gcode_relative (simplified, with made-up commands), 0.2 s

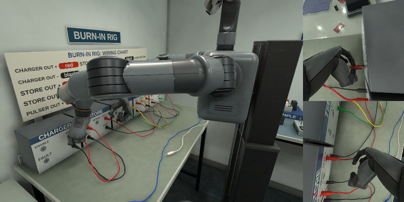R 538 30 122, 47 53 -71, -50 -50 -71, 12, tips 17 26 107, 26 67 109, 6 44 74, -13 40 67. L 634 192 90, 33 -44 -84, 16 -85 50, 0, tips 17 -34 107, 25 -56 108, 6 -45 64, -14 -43 56. Base. Camera 130 707 495, 27 -90 -33, -96 -29 0

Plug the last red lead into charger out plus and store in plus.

T1 G91 G1 X0.0 Y0.0 Z0.0 A0.0 B0.0 C0.0 S13.2
T2 G91 G1 X3.4 Y0.9 Z4.3 A0.8 B4.9 C-1.0 S0.0
T2 M100 (thumb) 1.2 -1.8 -0.5
T2 M100 (index) 0.0 3.1 -1.6
